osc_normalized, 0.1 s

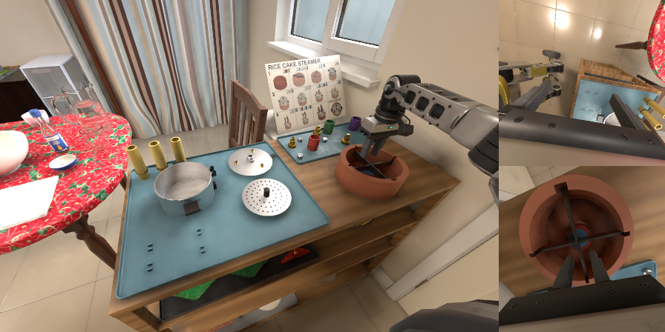R 460 -586 93, 0 0 -100, 13 99 0, 30. L 332 241 273, 0 0 -100, 100 -4 0, 110. Base. Head -22 40. Camera 119 -31 478, 71 -28 -65, -37 -93 0

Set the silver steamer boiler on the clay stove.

[0.016, 0.117, 0.048, 0.000, -0.002, -0.041, 0.45, 0.000, 0.000, 0.000, 0.000, 0.000, 0.000, -1.00, 0.000, 0.000, 0.000, 0.000, 0.000]
